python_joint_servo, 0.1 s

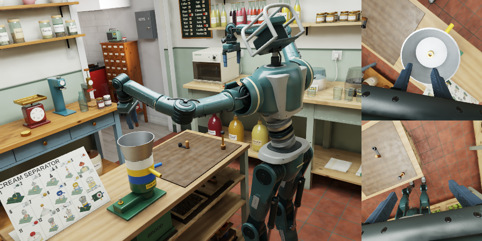R joints 138 32 -119 80 -52 98 -140, 476 -203 510, 0 0 -100, 0 -100 0, 110. L joints 159 88 -137 71 -83 108 18, 356 609 395, 13 -19 -97, -52 83 -22, 40. Torso joints 496. Base. Camera -813 1235 870, 74 -57 -35, -63 -77 -10
right.servo_j([2.404, 0.566, -2.070, 1.396, -0.907, 1.706, -2.444])
right.gripper.move(0.110)
left.servo_j([2.783, 1.538, -2.390, 1.245, -1.443, 1.883, 0.311])
left.gripper.move(0.040)
torso.move(0.496)
base.move(0.000, 0.000, 0.000)

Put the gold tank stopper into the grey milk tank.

right.servo_j([2.404, 0.566, -2.070, 1.394, -0.907, 1.707, -2.445])
left.servo_j([2.557, 1.507, -2.261, 1.364, -1.377, 1.776, 0.447])
